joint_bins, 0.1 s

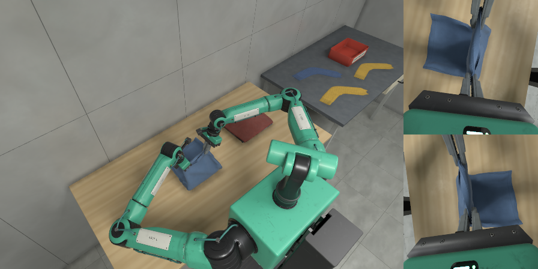R joints 93 39 -96 108 -82 64 -26, 553 -74 190, 1 38 -93, 100 4 3, 6. L joints 67 34 -65 110 -99 85 -19, 544 56 187, 4 -37 -93, -100 -3 -3, 4. Torso joints 646. Base. Camera -88 454 1287, 51 -41 -76, -63 -78 -1

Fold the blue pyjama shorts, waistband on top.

127 125 128 118 129 129 121 10 129 125 128 118 128 127 121 0 129 128 128 128
